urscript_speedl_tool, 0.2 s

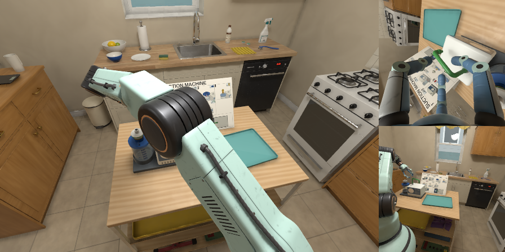R -102 416 513, 69 70 20, -72 68 9, 44, tips 0 -30 146, 26 15 147, -26 15 147. Base. Camera 704, 0 67 74, 100 0 0

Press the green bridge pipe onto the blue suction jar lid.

speedl(in_tool([-0.012, -0.007, -0.004, -0.26, 0.18, -0.63]), a=5)
rq_move(175)
set_thumb([0.000, 0.000, 0.000])
set_index([0.000, 0.000, 0.000])
set_middle([0.000, 0.000, 0.000])
set_base([0.000, 0.000, 0.00])
